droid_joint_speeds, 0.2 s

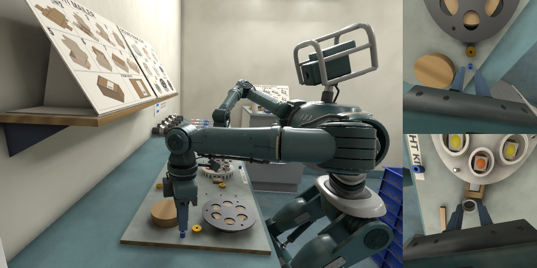R joints 119 29 -124 109 -70 66 -43, 422 -119 29, 0 -1 -100, 94 35 0, 32. L joints 112 55 -116 79 -77 85 -141, 519 388 57, 0 1 -100, -31 95 1, 23. Torso joints 251. Base. Camera 455 828 392, 5 -97 -25, -100 -6 3

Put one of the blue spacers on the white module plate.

[0.12, 0.01, 0.12, -0.04, 0.15, 0.17, -0.05, 0.76, 0.00, 0.00, 0.00, 0.00, 0.00, 0.00, 0.00, 0.79, 0.000, 0.000, 0.000, 0.00]
